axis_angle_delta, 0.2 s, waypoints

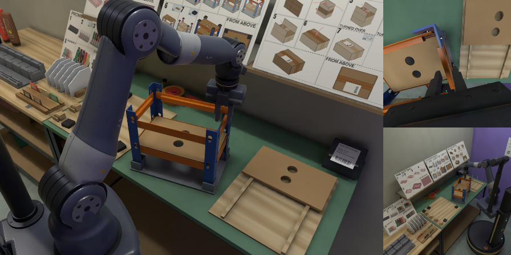R 545 103 247, 0 0 -100, 61 -79 0, 26. Base. Camera 39 -499 817, 43 66 -62, 85 -53 2

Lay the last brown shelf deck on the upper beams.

position: 0.9 -0.7 2.8; rotation: -0.01 -0.62 -0.78 0.8; gripper: 4.6
base: 0.0 -0.1 0.0
